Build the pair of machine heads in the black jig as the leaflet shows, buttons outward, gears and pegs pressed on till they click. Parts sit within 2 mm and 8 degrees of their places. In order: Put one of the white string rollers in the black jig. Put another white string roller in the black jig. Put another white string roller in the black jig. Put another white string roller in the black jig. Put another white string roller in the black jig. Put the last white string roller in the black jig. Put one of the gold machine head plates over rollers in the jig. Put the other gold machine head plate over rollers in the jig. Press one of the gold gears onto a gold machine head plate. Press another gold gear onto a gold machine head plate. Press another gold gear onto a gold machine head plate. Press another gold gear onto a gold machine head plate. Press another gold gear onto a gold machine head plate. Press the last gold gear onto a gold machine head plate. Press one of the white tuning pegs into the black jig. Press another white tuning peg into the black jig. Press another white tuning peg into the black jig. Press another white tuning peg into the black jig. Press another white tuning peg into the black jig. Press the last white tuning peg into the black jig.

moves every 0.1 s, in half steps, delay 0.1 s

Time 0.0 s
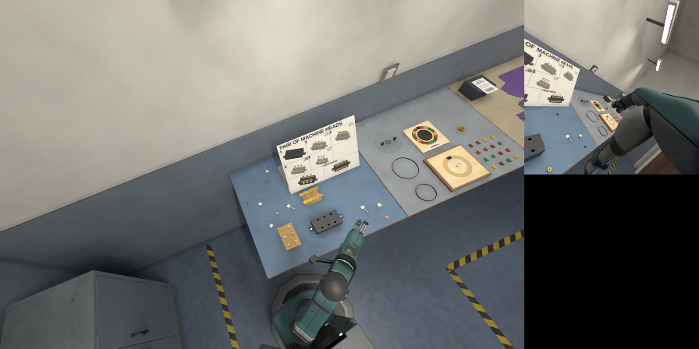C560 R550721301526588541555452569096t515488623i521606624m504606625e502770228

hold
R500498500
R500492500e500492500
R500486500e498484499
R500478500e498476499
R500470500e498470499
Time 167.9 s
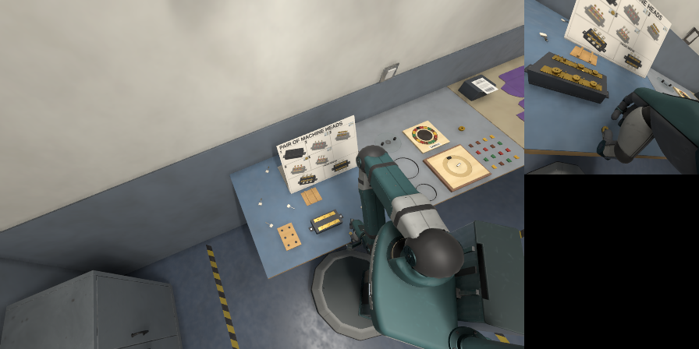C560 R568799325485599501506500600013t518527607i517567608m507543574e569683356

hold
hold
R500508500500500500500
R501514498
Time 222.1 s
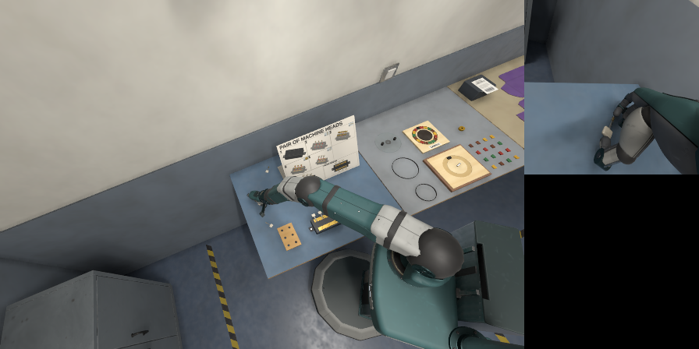C560 R452803371502600503419500558028t517517607i516576607m506544574e515677327

Rt500505500i500495500
Rt499500500i500500501
Rt500501500i500499499m500500499
Rt500502499i500497498m500500497
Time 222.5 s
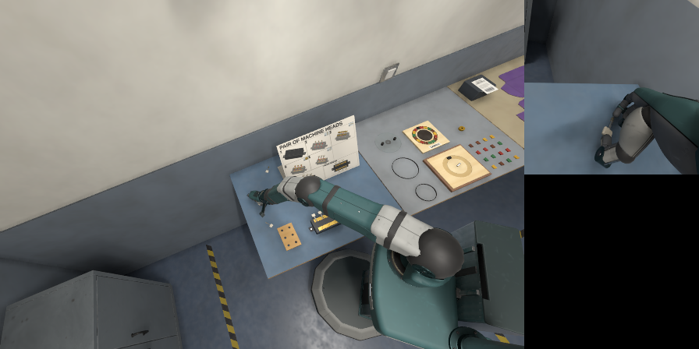C560 R452803371502600503419499558025t516519607i516574608m506544574e515677327

hold
Rt500504499m500500497
Ri500496499m500500497
Rm500500497
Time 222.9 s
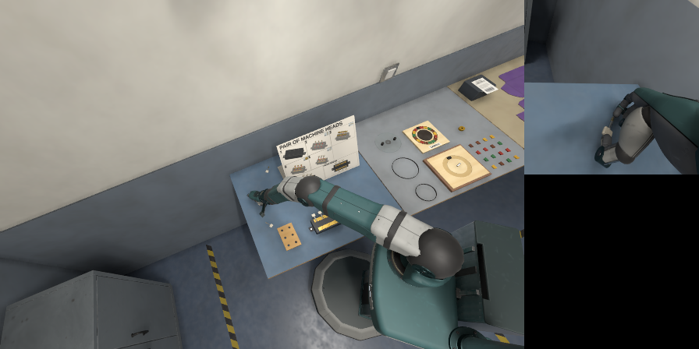C560 R452803371502600503419499558024t516520606i516574607m506544570e515677327

Rm500500497
R500496500
R500476500t501504499m500500497
R503454499
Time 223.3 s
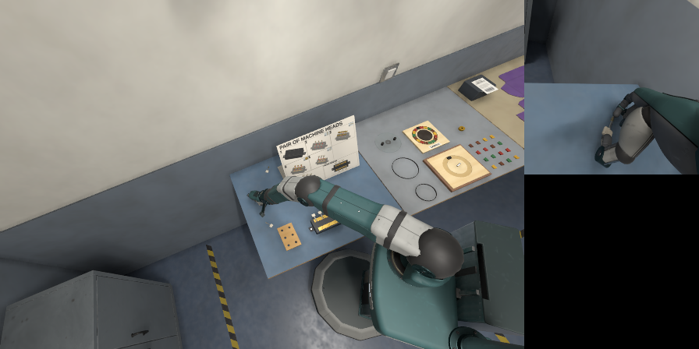C560 R452802371502600503419500558024t516520606i516574607m506544567e515677327

R516438501498502499500m500500497
R535436502498504499500
R565458502500508500500
R594486502500512500500m500501499
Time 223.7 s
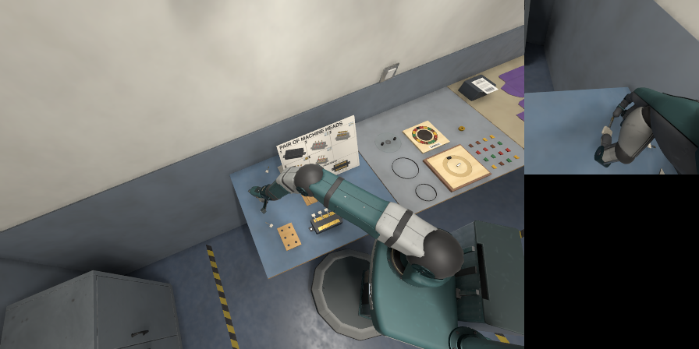C560 R457790371501600503420499560024t517520606i516574607m506544564e514662329

R605500500500514500500
R608502497500514500500
R606502491500514500500
R605500486500514500500
